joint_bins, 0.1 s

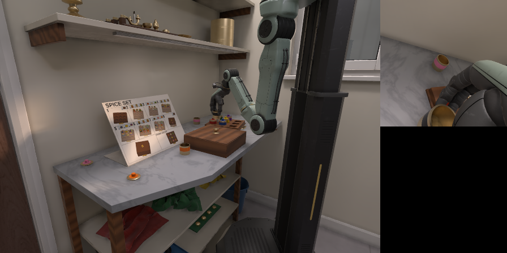R joints 60 -3 139 -4 -100 6, 288 -347 143, 1 2 -100, 38 -92 -1, 44, tips 19 23 149, 31 86 150, 8 87 150, -14 52 68. Torso joints 665. Base. Camera 383 941 402, 6 -96 -27, -100 -6 0

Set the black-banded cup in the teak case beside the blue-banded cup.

143 130 124 133 131 122 65 128 128 128 128 128 128 128 128 128 128 128 128 128 128 128 128
